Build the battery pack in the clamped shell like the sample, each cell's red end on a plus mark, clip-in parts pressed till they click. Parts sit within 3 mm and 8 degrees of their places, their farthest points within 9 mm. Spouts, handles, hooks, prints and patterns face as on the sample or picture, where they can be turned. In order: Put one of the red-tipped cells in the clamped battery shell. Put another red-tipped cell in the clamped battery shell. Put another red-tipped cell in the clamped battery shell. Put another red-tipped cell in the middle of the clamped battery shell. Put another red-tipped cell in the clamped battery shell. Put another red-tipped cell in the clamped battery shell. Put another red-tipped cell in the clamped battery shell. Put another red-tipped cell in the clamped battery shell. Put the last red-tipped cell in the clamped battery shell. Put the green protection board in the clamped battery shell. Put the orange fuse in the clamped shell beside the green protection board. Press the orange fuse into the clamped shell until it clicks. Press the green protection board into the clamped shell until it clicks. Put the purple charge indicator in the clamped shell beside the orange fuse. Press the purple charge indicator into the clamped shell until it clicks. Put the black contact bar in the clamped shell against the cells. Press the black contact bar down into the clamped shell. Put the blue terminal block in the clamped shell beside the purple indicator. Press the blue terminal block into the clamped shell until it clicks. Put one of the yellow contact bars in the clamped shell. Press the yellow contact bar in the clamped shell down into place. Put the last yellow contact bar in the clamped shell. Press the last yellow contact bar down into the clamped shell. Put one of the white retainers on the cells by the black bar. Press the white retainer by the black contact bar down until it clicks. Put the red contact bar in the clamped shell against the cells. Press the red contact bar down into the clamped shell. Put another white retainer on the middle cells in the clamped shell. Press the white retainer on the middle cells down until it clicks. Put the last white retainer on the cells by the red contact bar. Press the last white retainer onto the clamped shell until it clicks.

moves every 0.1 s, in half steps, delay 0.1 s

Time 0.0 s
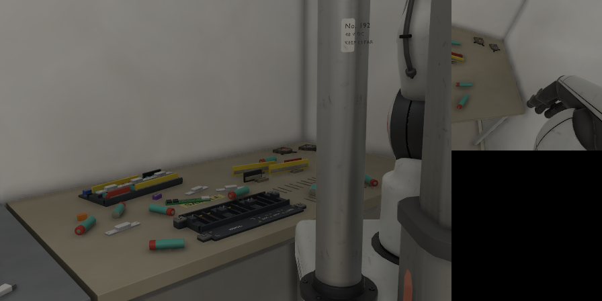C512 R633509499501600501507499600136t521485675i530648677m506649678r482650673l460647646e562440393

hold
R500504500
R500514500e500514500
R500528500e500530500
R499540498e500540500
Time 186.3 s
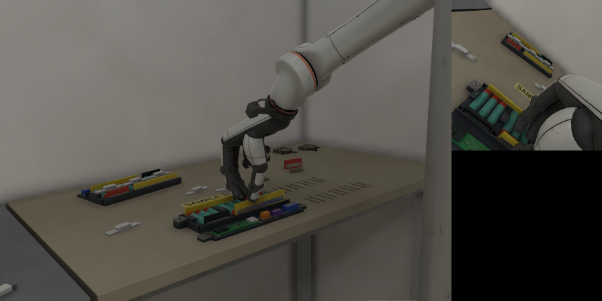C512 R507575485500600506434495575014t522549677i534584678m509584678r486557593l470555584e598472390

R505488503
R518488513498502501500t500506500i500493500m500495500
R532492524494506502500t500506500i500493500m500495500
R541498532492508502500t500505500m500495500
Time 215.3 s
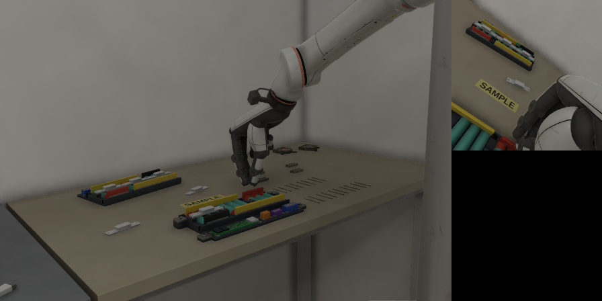C512 R511575511499600501439499579000t521559676i534573678m509572677r486558588l470557580e587474406

R459492531501492502500t500485501i501514500m500513500r500499504
R438494545501488502500i500512501m500511501r500500503l501500503
R424496555500484500500r500500503
R419504559501484502500
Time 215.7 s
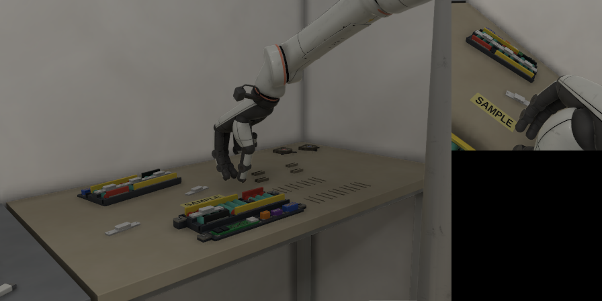C512 R500573519500600500433499574021t521545676i534587678m509587678r486557593l470555584e581476414

R419516559502484501500i500501500
R424526555502484501500
R431532549503486503500
R449526538503490503500
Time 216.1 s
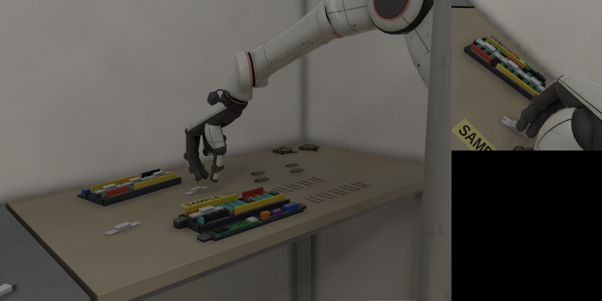C512 R483578532501600500424501565023t522544676i533589678m509589678r486557594l470555585e569486430

R473512520
R490500507501498504500
hold
hold
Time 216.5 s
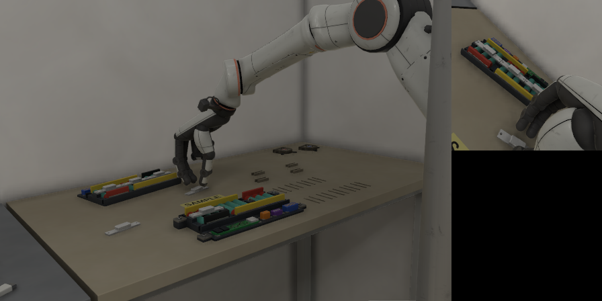C512 R477581537500600500422500562024t522544676i533589678m509589678r486557594l470555585e564492437

R502498499502500501500
hold
hold
R502508499500502500500
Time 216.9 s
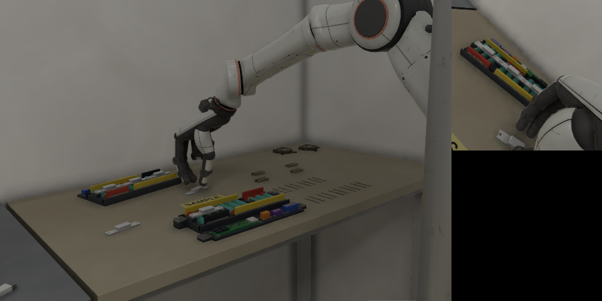C512 R477581537499600501422499562024t522544676i533589678m509589678r486557594l470555585e564492437

R502518499
R502520499
R501514498
R501506498
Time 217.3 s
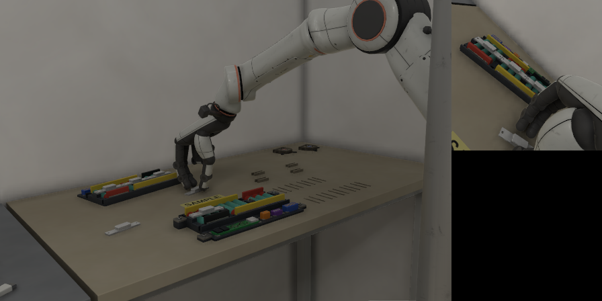C512 R477584537499600501422499563024t522544676i533589678m509589678r486557594l470555585e563493438

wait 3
R501502498
hold
Rt500501500
hold
hold
Rt500505500i500495500m500495500
hold
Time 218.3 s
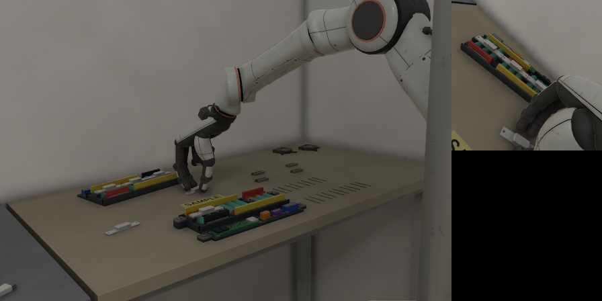C512 R477585537499600501422499563023t521544677i533589678m509589678r486557594l470555585e563493438

R502504499t500505500i500495500m500495500
Rt500506500i500495500m500495500
Rt500507499i500495500m500495500
Rt500508499i500495500m500495500
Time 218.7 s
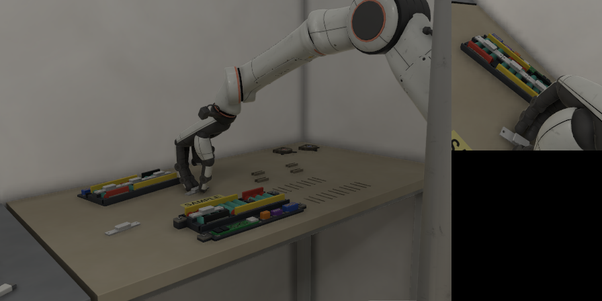C512 R477585537500600501422499563016t522546678i534583678m509583678r486557594l470555585e563493438

Rt500504499m500495500
Rt500507498i500498499m500499499r500500499l500500499
R501502498t500508498r500500496l500501497
R501494498l501500496
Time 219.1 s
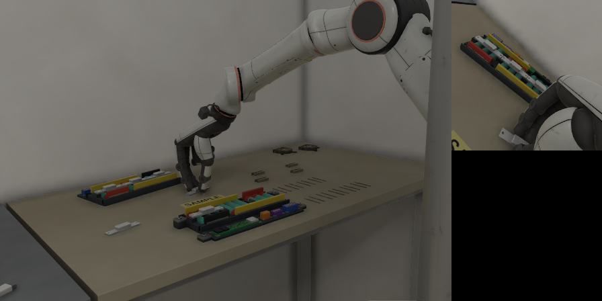C512 R477585537500600501422499563012t522546678i534579678m509579679r486557594l470555584e563493438

R501476498r500500496l501501496
R501450498m500497498r500501496l500501497
R506440492501502502500
R513446480501504502500
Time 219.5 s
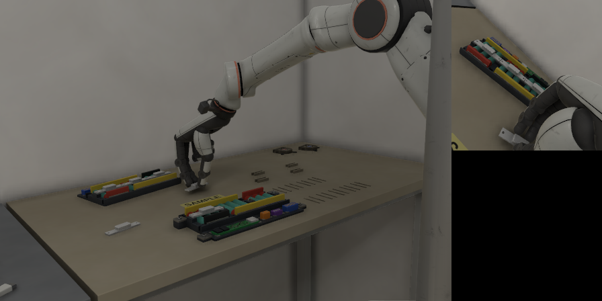C512 R477580537499600501422499563011t521548677i534580678m509581678r486557589l470557580e564492437

R524462460500506500500
R535478436499508498500
R544492421500510500500
R549498411500512500500
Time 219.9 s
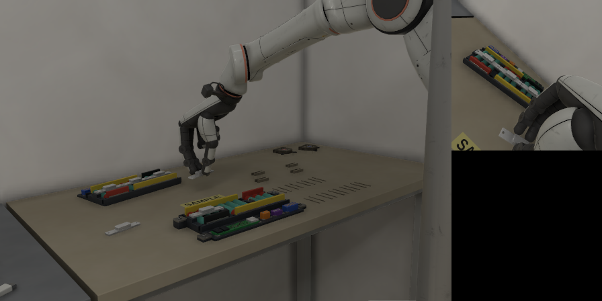C512 R481572529499600501425498567011t521548677i534580678m509581678r486558587l469557579e569485428

R552500408499514498500
R552500406498514499500
R551500410498512499500
R550500413497512497500
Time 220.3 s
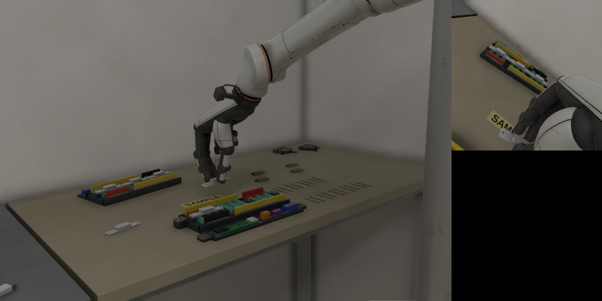C512 R492572509498600502433497574011t521548677i534580678m509581678r486558587l469557579e581476410

R541504426497510497500
R530514445497508497500
R518520468
R509516487
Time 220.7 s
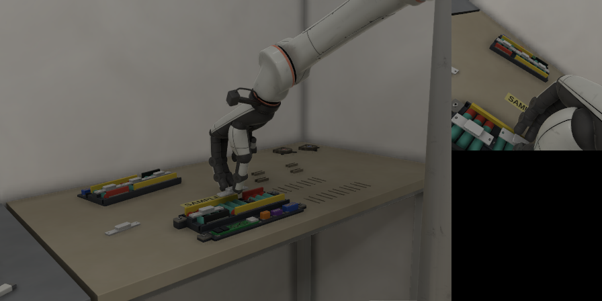C512 R500573493498600502439498579011t521548677i534580678m509581678r486558587l469557579e590473398

R503508497499500498500
hold
Rt501506499i499497499m500497500r500501499l501500499
hold
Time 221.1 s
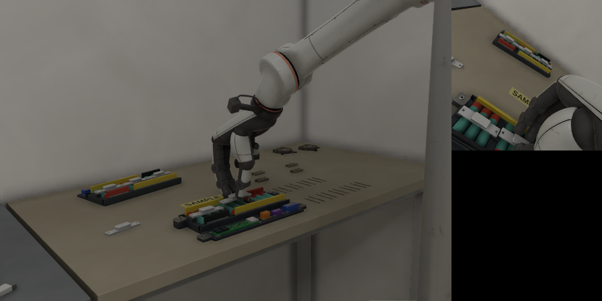C512 R501576491499600501439499579011t521548677i534580678m509581678r486558587l469557579e591473397

hold
R502504501497500503500
R505508503495502506500
R505510503
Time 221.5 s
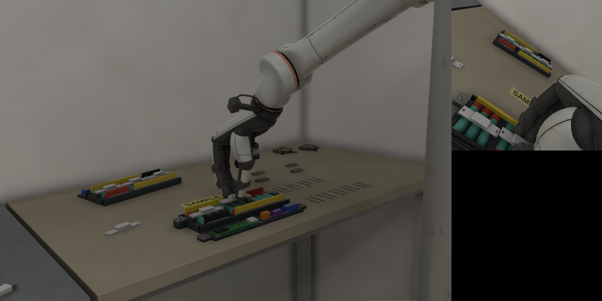C512 R501576491498600500439499579011t522548678i534580678m509581679r486559586l470557578e590473398

R502510501
R500508500
R502504499
hold
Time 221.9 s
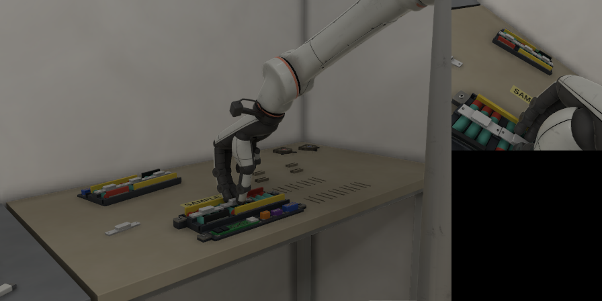C512 R501579492497600499440499580011t522548678i534580678m509580679r486559586l470557578e590473399

hold
R501502498
hold
R502500499t501504499m500498499
Rt500501500i500499500m500499500
R502498499t500499500i500501500m500501500
Rt500499500i500502500m500502500
Rt500498500i500502500m500502500
R502494499t500498500i500503500m500503500
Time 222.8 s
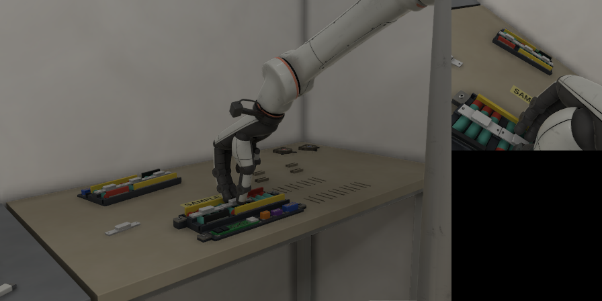C512 R501579492497600499440499580014t522547678i534582678m509582679r486559586l470557578e590473398

R502488499t500496500i500504500m500504500
R502486499t500500499r500500503l500500502
R502490499
Rt500503499l500499502
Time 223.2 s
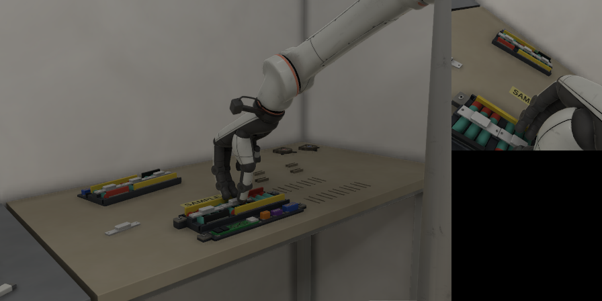C512 R501577492497600499440499580020t522544678i534586678m509586679r486559587l470557578e590473398

Rr499500503l500500502
Ri500499500l500500502
Rr500500503l500500502
Rr500499502l501500502
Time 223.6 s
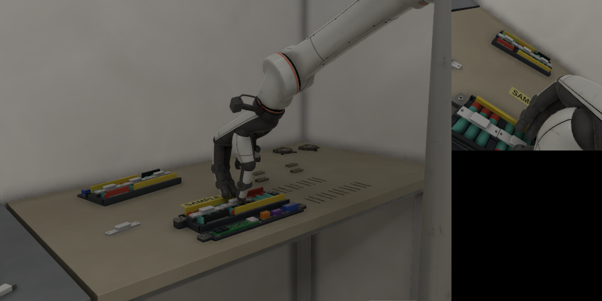C512 R501577492497600499440499580018t522546677i534586678m509586679r486559591l469557582e590473398

hold
Rm500499499r500499501l501499501
Rr500499501l500499501
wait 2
R501496498501498498500t500505500i500494500m500495500
R501494498503498497500
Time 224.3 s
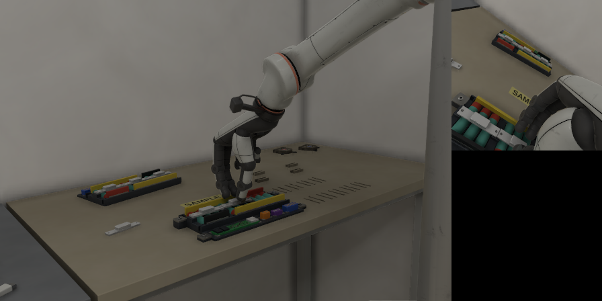C512 R501577492497600499440499580017t522547677i534585678m509585678r486557594l469556584e590473398

R501494498t500505500i500493500m500495500
R502498499502500499500t500505500i500493500m500495500
Rt499505500i500494499m500495500
R502500499t499505500m500495500
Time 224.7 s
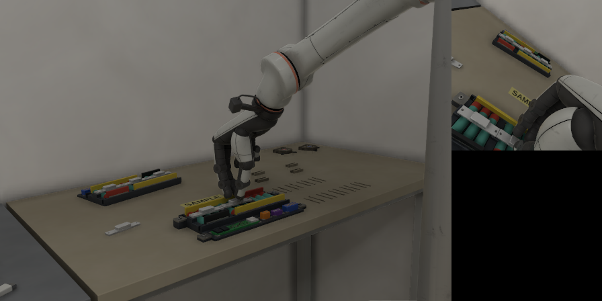C512 R501576492499600501439498579002t522554677i534576679m509578678r486557594l469556584e591473397

R503510497t500505500m500496500
R503520497t501504498i499498499m500498499l501500500
R505528496t502514495i498493498m499494497r500501497l501500498
R507536494498500499500t503526489i497487495m499490495r500500496l501501496
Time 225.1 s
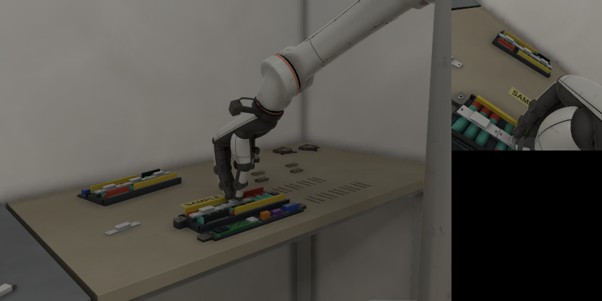C512 R501577492498600502439497579000t521558676i533573677m509573676r486557594l470556584e590473398

R507540494t504534486i496483494m498486494r500500496
R507544494r500500496l501501496
Rr500500496l501501497
R504542493t504532485r500501496l501501497
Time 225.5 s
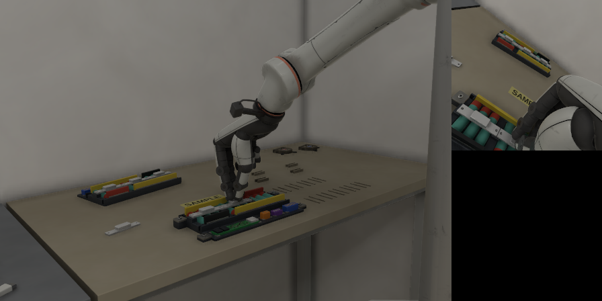C512 R501577492497600502440497580000t522559676i534570678m507568675r486557588l470557579e590472398

R503524495r500501496l500501497
R503504495
R501490496r500501496l500501497
R499482496
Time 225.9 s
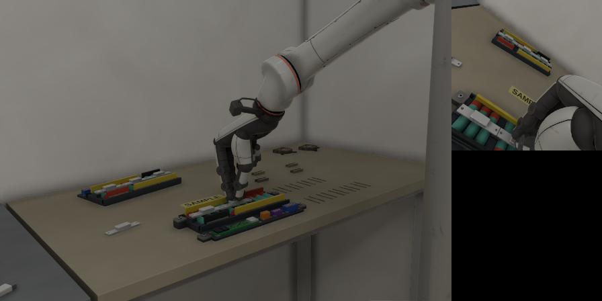C512 R502577492498600501440499580000t522561675i535571678m507567675r486558584l469558576e590473398

R499482498r500501497l500501497
Rt503529487i494486493m501491495r499502498
Rr499502498
R502498499r499502499
